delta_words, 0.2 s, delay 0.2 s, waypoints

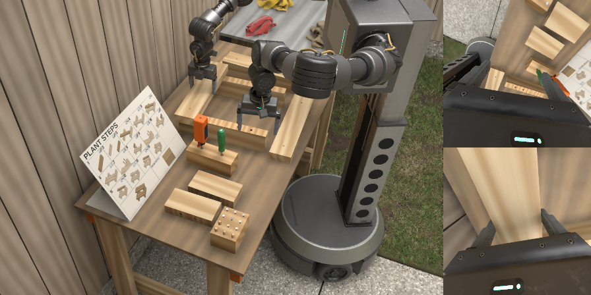R -79 1217 1606, 0 100 0, 94 0 -33, 89. L 118 1028 1144, 0 100 0, -98 0 18, 107. Base. Camera 1338, 0 70 72, 100 0 0

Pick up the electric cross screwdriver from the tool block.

R right 10 up 48 away 6 tipaway 0 open 17 L left 51 down 13 away 40 cw 23 close 40 B500500500
